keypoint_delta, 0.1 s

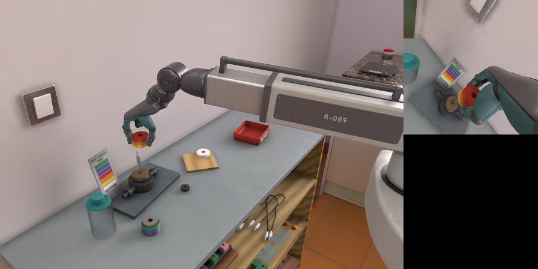R -185 484 842, 0 100 0, -94 -1 35, 43, tips 15 17 122, 24 74 123, 6 75 123, -8 28 66, -17 31 57. Base. Camera 1535, 0 48 87, 100 1 0

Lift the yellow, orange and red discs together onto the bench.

R532508474486500504514500494t501517496i499490499m500491498r500501498l500500500 B500500500
